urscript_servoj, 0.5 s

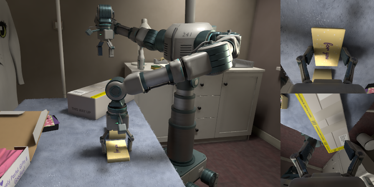R joints 130 66 -102 128 -67 96 -118, 361 -271 281, 0 0 -100, 0 -100 0, 92. L joints 92 24 -107 70 -87 70 -74, 599 145 13, 1 0 -100, 86 -51 1, 76. Torso joints 279. Camera 994 667 404, -66 -70 -28, -73 68 3
servoj([2.2681, 1.1450, -1.7880, 2.2294, -1.1778, 1.6818, -2.0594]) # right
rq_move(12) # right
servoj([1.6063, 0.4138, -1.8760, 1.2287, -1.5238, 1.2288, -1.2940]) # left
rq_move(54) # left
set_torso([0.279])

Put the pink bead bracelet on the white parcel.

servoj([2.1492, 0.8260, -1.8317, 2.1072, -1.2483, 1.4947, -1.7686]) # right
rq_move(124) # right
servoj([1.6599, 0.4277, -1.8953, 1.2581, -1.4860, 1.2431, -1.2906]) # left
rq_move(17) # left
